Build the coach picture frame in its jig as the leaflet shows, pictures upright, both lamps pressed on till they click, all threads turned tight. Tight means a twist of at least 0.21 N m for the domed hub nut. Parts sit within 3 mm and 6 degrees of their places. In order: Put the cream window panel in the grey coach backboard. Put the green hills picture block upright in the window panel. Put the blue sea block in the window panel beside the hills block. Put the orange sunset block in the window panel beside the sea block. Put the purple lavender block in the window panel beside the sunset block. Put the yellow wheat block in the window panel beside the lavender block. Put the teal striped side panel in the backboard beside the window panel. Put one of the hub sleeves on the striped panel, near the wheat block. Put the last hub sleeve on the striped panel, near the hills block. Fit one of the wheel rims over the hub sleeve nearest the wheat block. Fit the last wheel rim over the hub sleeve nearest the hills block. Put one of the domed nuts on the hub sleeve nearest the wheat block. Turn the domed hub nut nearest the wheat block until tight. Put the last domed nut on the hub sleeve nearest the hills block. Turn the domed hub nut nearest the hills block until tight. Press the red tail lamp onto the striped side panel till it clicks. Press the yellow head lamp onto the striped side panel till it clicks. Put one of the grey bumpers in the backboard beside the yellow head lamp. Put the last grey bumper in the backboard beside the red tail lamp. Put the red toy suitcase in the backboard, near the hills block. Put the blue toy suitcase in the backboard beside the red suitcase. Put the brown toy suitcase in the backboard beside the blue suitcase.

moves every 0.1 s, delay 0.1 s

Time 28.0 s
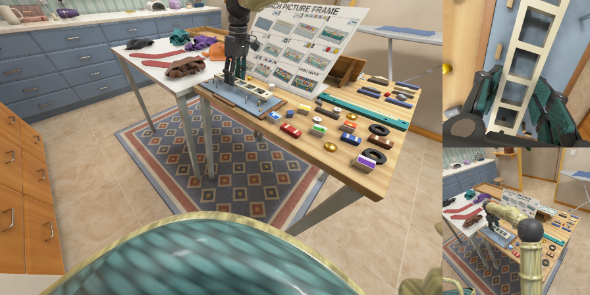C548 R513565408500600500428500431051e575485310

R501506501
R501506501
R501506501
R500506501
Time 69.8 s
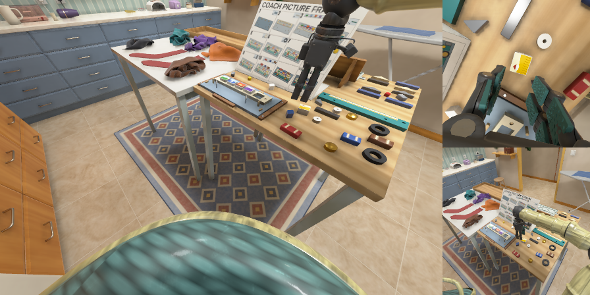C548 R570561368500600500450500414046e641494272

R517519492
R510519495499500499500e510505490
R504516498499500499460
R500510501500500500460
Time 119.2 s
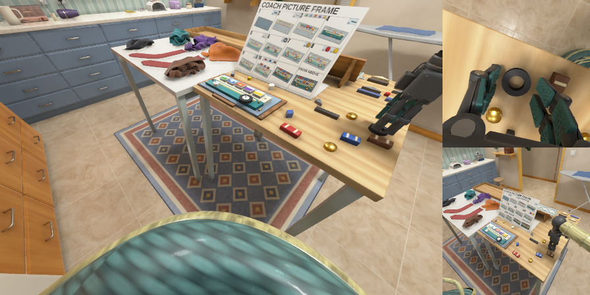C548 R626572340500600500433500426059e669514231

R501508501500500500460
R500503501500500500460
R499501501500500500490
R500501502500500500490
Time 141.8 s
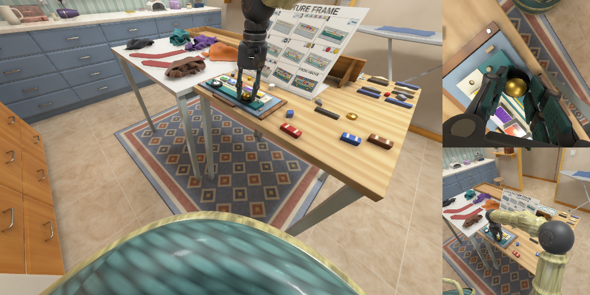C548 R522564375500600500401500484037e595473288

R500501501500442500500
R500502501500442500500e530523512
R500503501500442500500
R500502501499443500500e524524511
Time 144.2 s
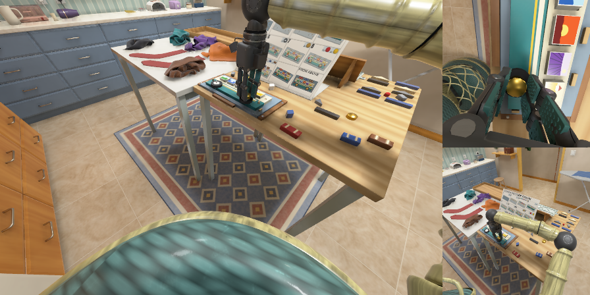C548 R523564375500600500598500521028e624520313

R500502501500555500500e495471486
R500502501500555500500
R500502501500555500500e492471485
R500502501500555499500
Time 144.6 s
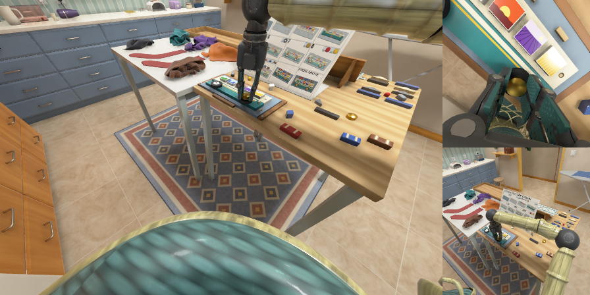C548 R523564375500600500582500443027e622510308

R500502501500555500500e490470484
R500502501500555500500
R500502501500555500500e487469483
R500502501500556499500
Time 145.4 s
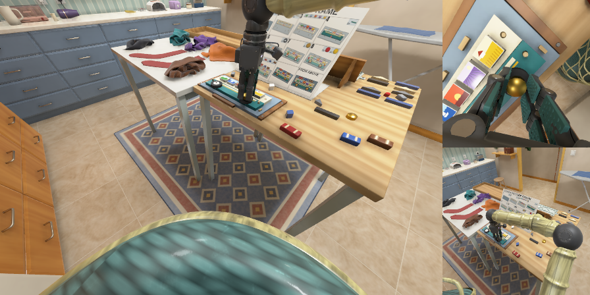C548 R522564375500600501442500418027e609487296

R500502501499558499500e472467478
R500502501499558499500
R500502501500557499500e467467476
R500502501500558499500
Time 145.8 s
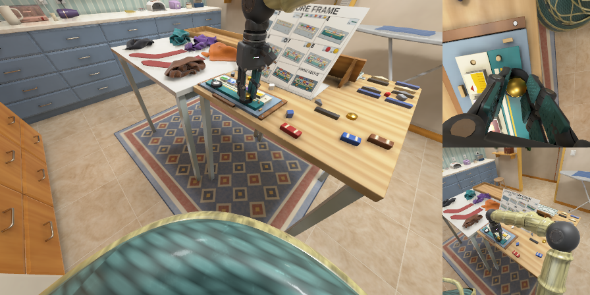C548 R522564375500600500400500491027e597475289

R500502502500556499500
R500502502500538499500e472478480
R500502502500516499500
hold
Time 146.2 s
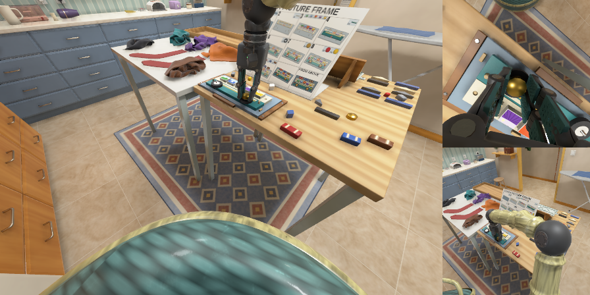C548 R522564375500600500411500546027e586468284

hold
R500502501500499499510
R500502501500499499509
hold
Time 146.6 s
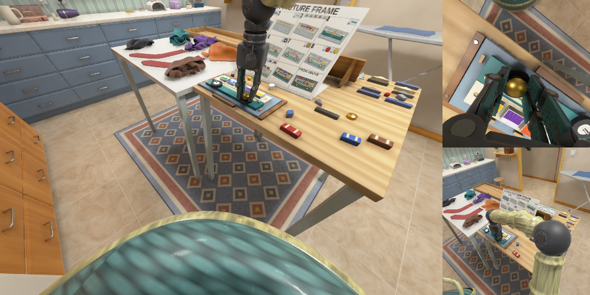C548 R522564375500600500411500546037e586468284

hold
R500501501500498500500
R500501501500480500500
R500502501500458500500e529513506
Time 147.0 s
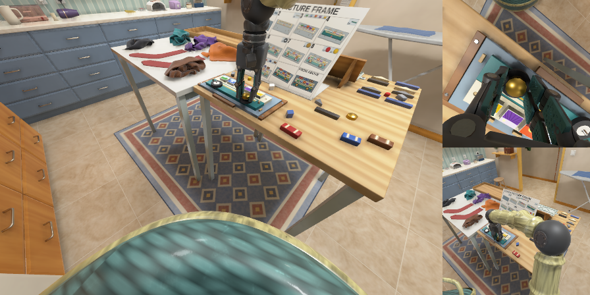C548 R522564375501600501404500526037e588469285

R501503502499445501500
R501502502499442500500e535523511
R500501501500442500500
R500501501500443500500e529523510
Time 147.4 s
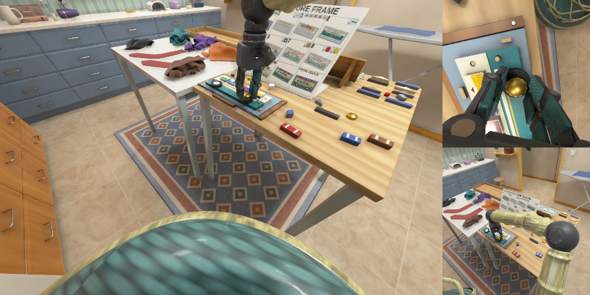C548 R522564375500600501412501453037e603480292

R501502501499443500500
R500503501499442500500e524524511
R499502501500442500500
R500502501500442501500e519524510
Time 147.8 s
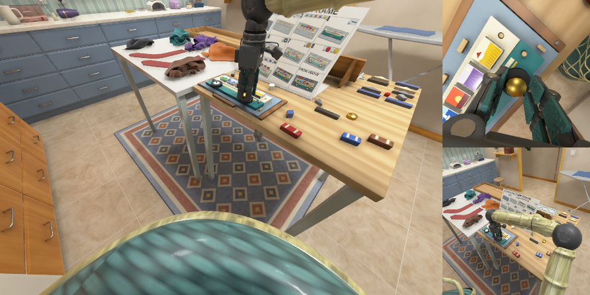C548 R522564375500600500478501403037e613492300

R500502501499443500500e518524510
R500502501499445500500
R500502501500445500500e512521509
R500502501500445500500
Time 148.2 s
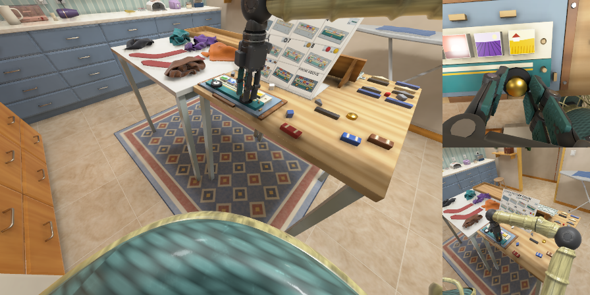C548 R523564375500600501566500425037e619504306

R501502502500445500500e510521509
R499501501500445500500
R500502500499445500500e507519508
R500503501499445500500
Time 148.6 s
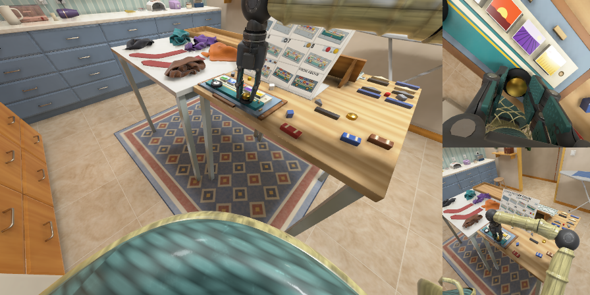C548 R522564375500600500600500497037e623515311

R500503502499445500500e505519508
R500502501500445500500
R500502501500454500463e503514506
R500501501500475500500
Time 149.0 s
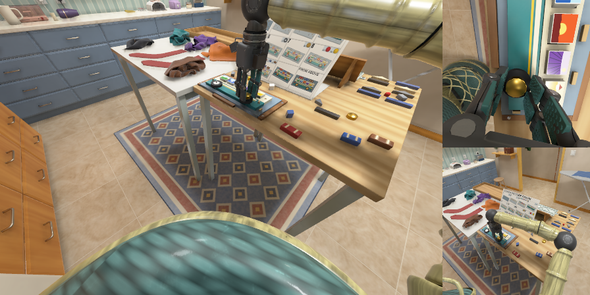C548 R523564375500600500580499560035e625524315

R500502501500492500500
hold
R500502501499509500500
R500502501499530500500e498483492
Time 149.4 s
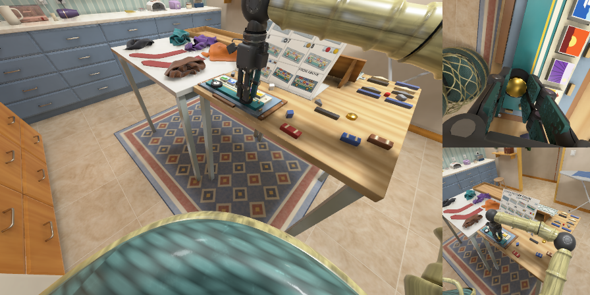C548 R523564375500600500582500557028e625524315

R500502501500547500500
R500502501500554500500e496473487
R500502501500555500500
R500502501500555500500e494472486
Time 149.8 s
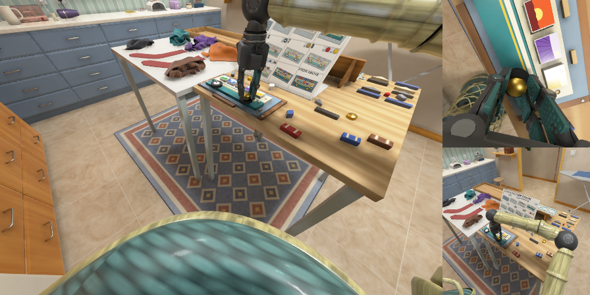C548 R522564375500600500598500481027e623515311

R500502501500555499500
R500502501500555499500e491470485
R500502501500556499500
R500502501500555499500e488469483
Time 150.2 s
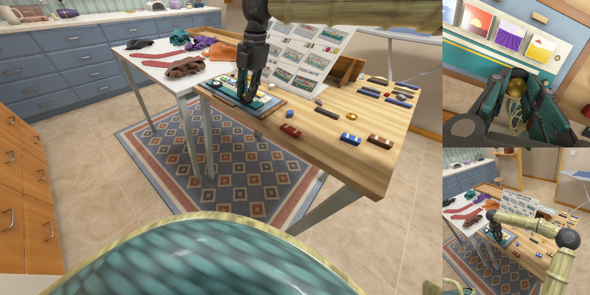C548 R522564375500600500552500415027e620505306

R500502501500555499500
R500502501500556500500e485468482
R500502501500557500500
R500502501500558500500e481467480
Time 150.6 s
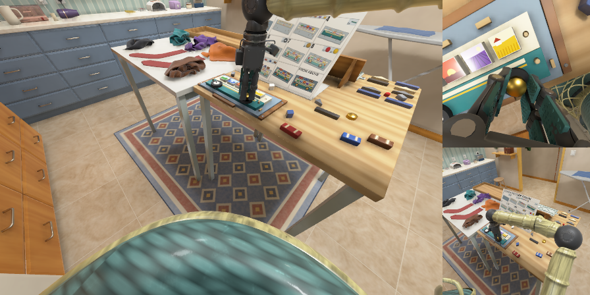C548 R522564375500600500482500402027e614493300

R500502501500558499500
R500502501500558499500e475466478
R500502501500558499500
R500502502500558500500e470466477
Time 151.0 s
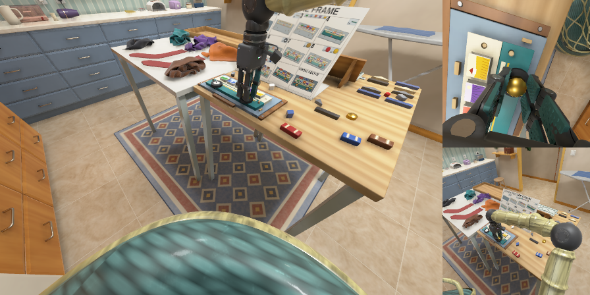C548 R522564375500600500413500450027e604481293

R500502502500558499500
R500502502500558499500e464468476
R500502501500556499500
R500502501500538499500
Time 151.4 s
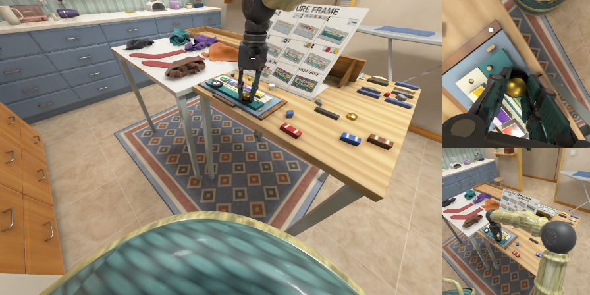C548 R522564375500600500408500540027e590470286

R500502501500516499500
hold
hold
R500502502500499500510
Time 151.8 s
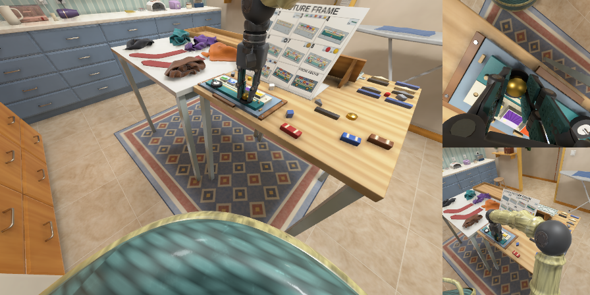C548 R522564375500600500411500546027e587468284

R500502502500499500509
hold
R500501501
R500501501500498500500
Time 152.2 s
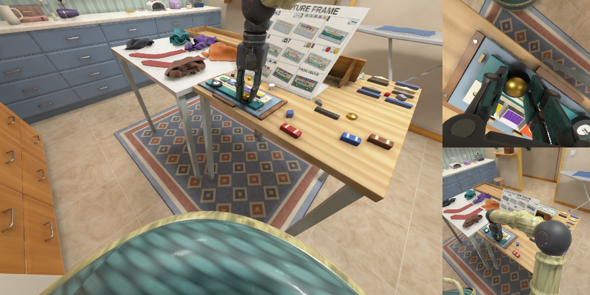C548 R522564375500600501411500545037e587468284

R500501501499481500500
R500502501499458500500e528514506
R501502501500445500500e537521510
R502502501500443500500
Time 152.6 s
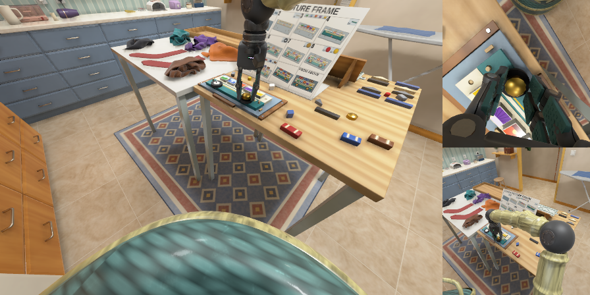C548 R522564375500600500400500495037e597475289

R500501501500443500500e531522511
R499502501500442500500
R501503501499442500500e526524511
R500502501499442500500
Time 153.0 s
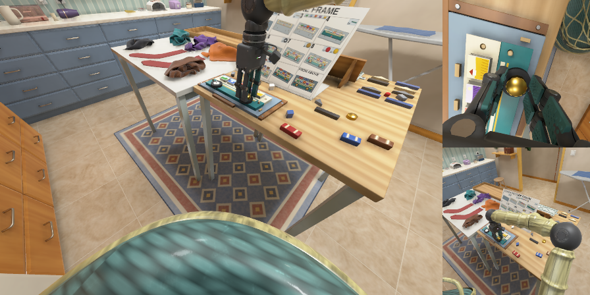C548 R523564375500600500448500415037e609487297

R500502501500442500500e521524511
R500502501500443501500
R500502501499443501500e516523510
R500502501499444500500e513523510
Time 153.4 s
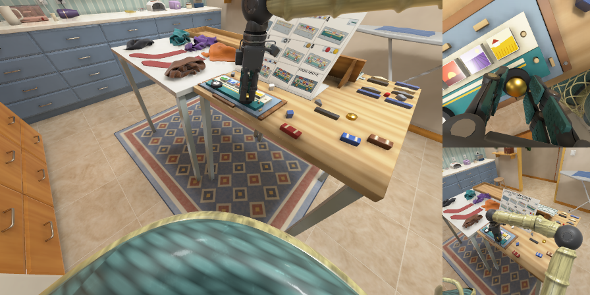C548 R522564375500600500520500402037e617499303

R500502501500445500500
R500502501500445500500e510520508
R500502501500445500500
R500502501500445500500e508520509
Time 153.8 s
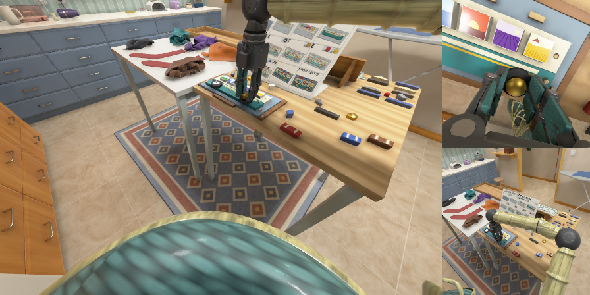C548 R523564375500600500590500457037e622510309

R500501501500445500500
R500502501500445500500e505519508
R499502501499445500500
R500502501499445500500e503518508
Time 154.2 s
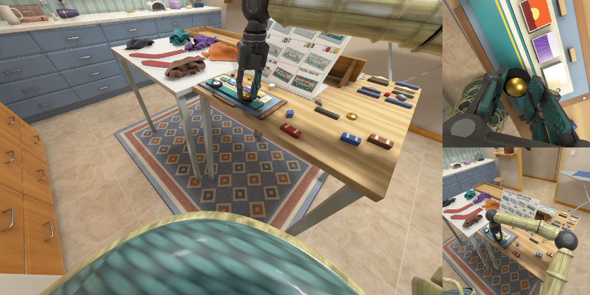C548 R522564375500600500596500527037e624520313

R500502501500454500463
R500503501500475500500
R500502501500492500500
hold
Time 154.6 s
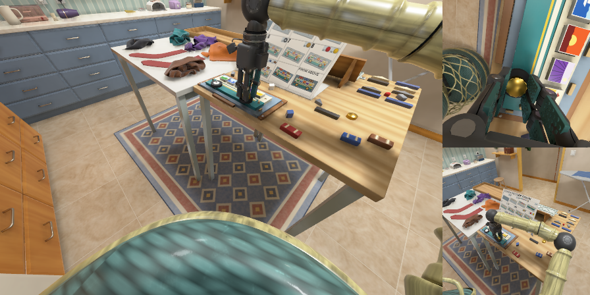C548 R523564375500600500576500565028e625525316

R500501501500509500500e499493497
R500501501500530500500
R500501501500547500500e497476489
R500501501500554500500
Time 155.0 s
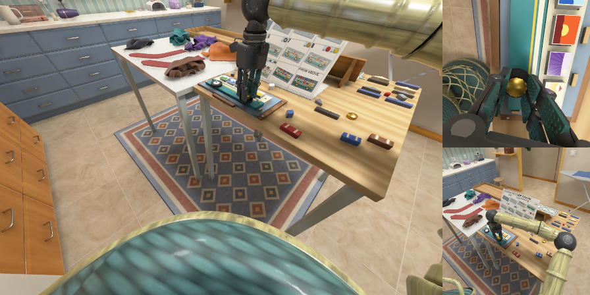C548 R523564375500600500598500522028e624521314

R500502501500555500500e495472487
R500501501500555500500
R500501501500555500500e493472486
R500501501500556500500
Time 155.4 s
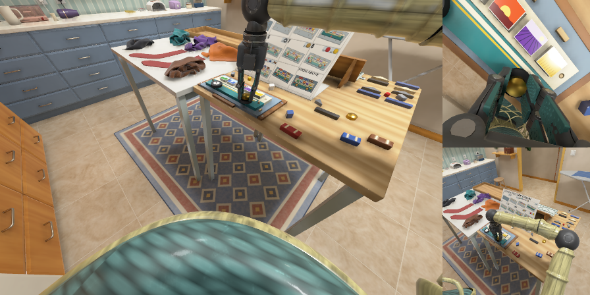C548 R523564375500600500588500452028e622511309

R500501501500556500500e490470484
R500501501500555500500
R500501501500555500500e487468483
R500501501500556499500
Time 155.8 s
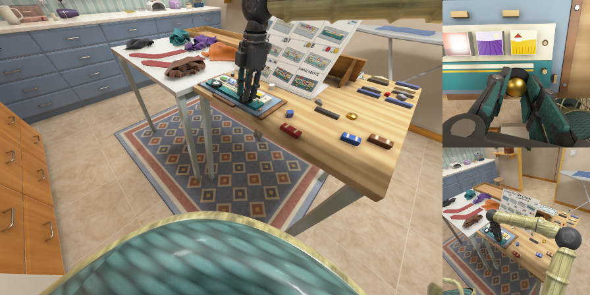C548 R522564375500600500524500403028e618500304

R500501502500557499500e483467481
R500501502500558499500
R500501502500558500500e479466479
R500501501500558500500
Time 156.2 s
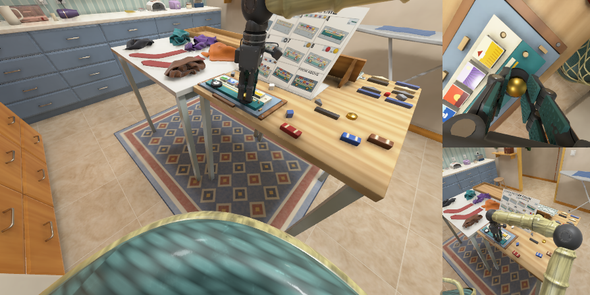C548 R522564375500600500434500425028e610488297

R500501501500557500500e474466477
R500501501500558499500
R500501502500558499500e468467476
R500501502500558499500
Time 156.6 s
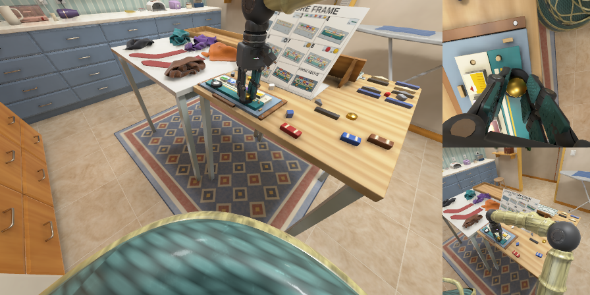C548 R522564375500600500400500502028e599476290

R500501502500556499500e463469475
R500501501500538499500
R500501501500516499500
hold
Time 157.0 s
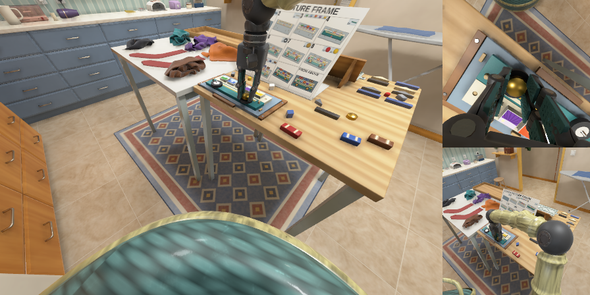C548 R522564375500600500411500546028e588469285

hold
R500501502500500499510
R500501502500500500509
hold
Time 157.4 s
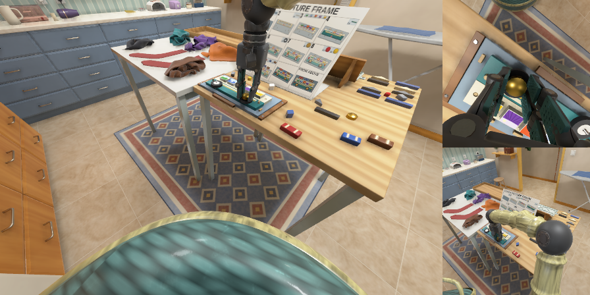C548 R522564375500600500411499546037e588469285

hold
R500502500500498499500
R500502500500480499500
R500502501500458500500e527513506
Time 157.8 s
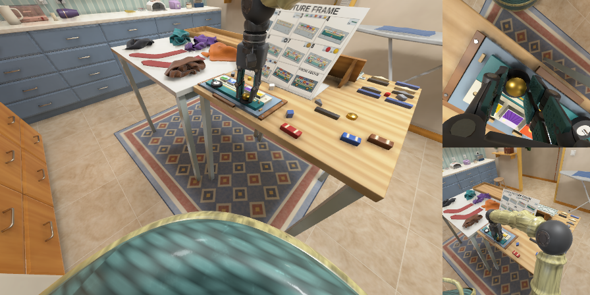C548 R522564375501600501404500527037e590470286

R501502502499445500500
R501502501499442500500e534523512
R500501501500442500500
R501502501500442501500e529524511
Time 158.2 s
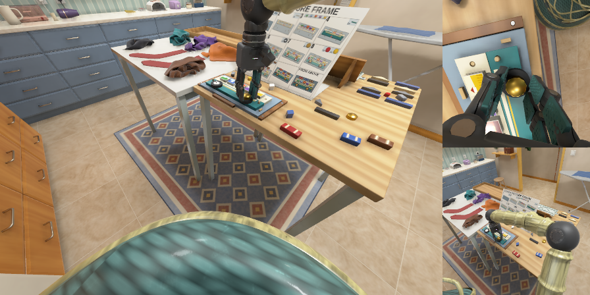C548 R523564375500600501417501444037e604481293

R500502501499442500500
R500502501499443500500e522525511
R499502501500443500500
R501502501500442501500e519524510
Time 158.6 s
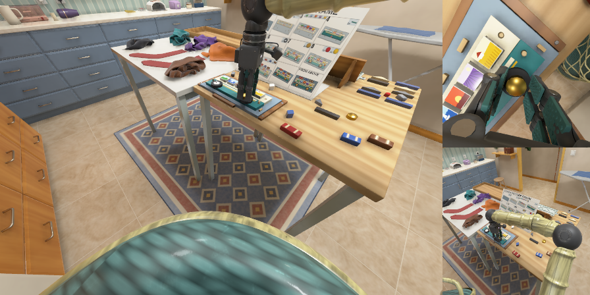C548 R522564375500600501488501401037e614494300

R500502501500443500500e516524511
R500502501500444500500
R500502501499445500500e511521509
R500501501499445500500
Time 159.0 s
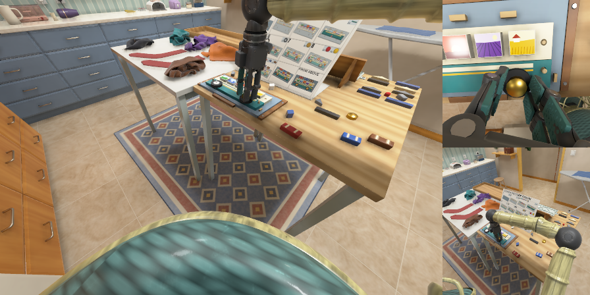C548 R523564375500600500566500425037e620506307

R500503502500445500500e508520509
R499502501500445500500
R499502500500445500500e506519509
R500502501500445500500
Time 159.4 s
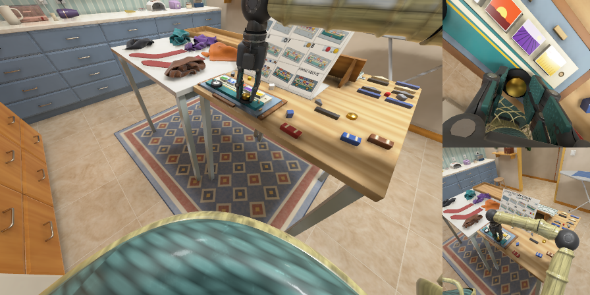C548 R522564375500600501599500487037e623516312

R501502501499445500500e505519508
R500502501499445500500
R499502501500454500463e502514506
R500501501500475500500
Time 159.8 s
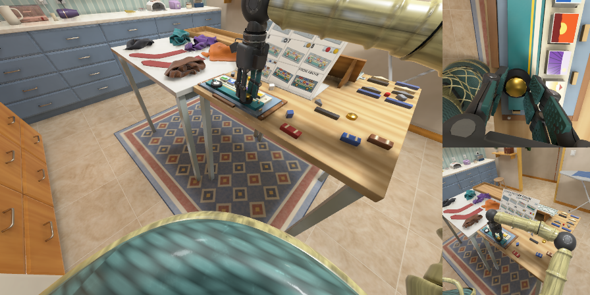C548 R522564375500600500580500560032e625525316

R500502501500492500500
hold
R500502501500509500500
R500502501500530500500e498483492
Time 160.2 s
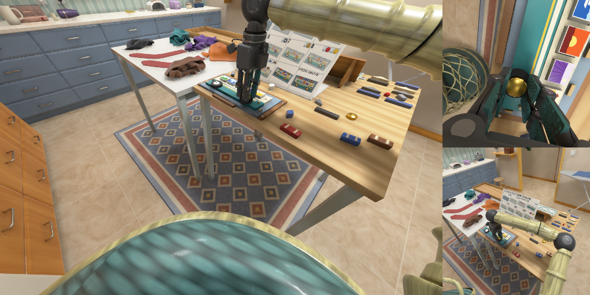C548 R522564375500600500582500557028e625526316

R500502501500547500500
R500502501500554500500e496473487
R500502501500555500500
R500502501500555500500e494472487
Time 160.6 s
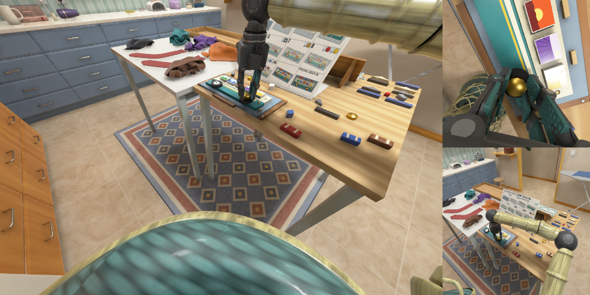C548 R522564375500600500600500491027e623516312

R500502501500555500500
R500502501500556500500e492471485
R500502501500556500500
R500502501500555500500e489469484
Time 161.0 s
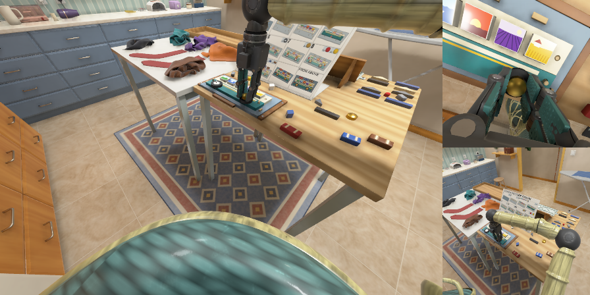C548 R522564375500600500561500421027e620506307

R500502501500555499500
R500502502500556499500e485468483
R500502502500557499500
R500502502500558500500e482467480
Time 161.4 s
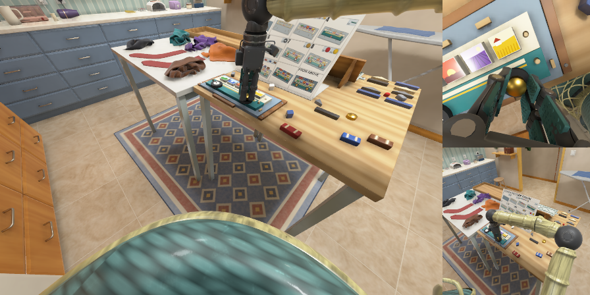C548 R522564375500600500471500404027e615495301

R500502502500558500500
R500502502500558500500e477466478
R500502502500558499500
R500502502500558499500e471466477
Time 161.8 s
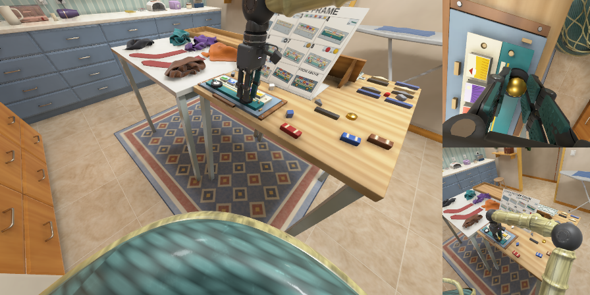C548 R522564375500600500408500460027e605482294

R500502502500558499500
R500502502500557499500e465467476
R500502502500556499500
R500502502500539499500
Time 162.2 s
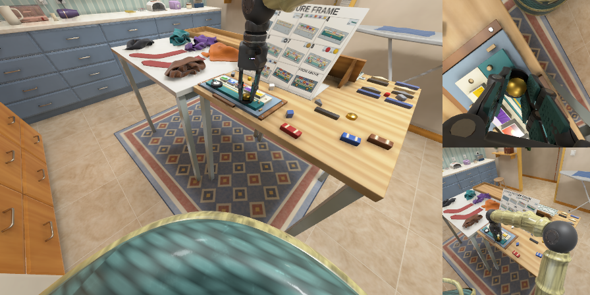C548 R522564375500600500408500539028e592471287

R500502502500516499500
hold
hold
R500502501500516500500e490490488
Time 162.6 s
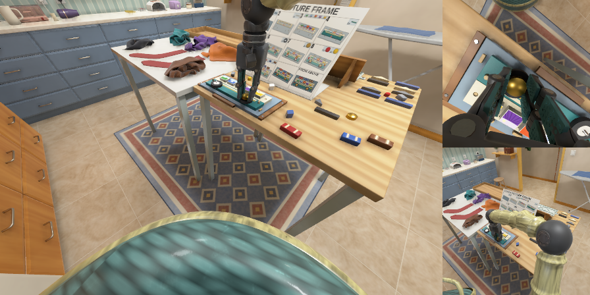C548 R522564375500600500412500547027e588469285

R500502501500529500500
R500502501500522500500
hold
hold
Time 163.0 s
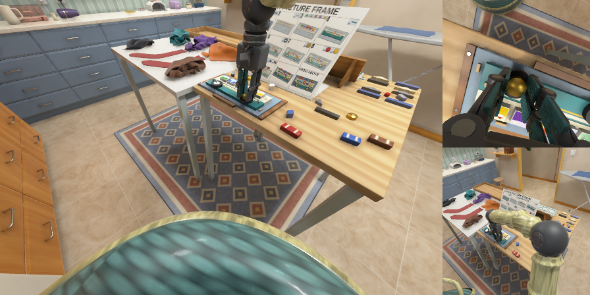C548 R522564375500600500426500567027e583466283

R500501502500502500510
hold
hold
hold
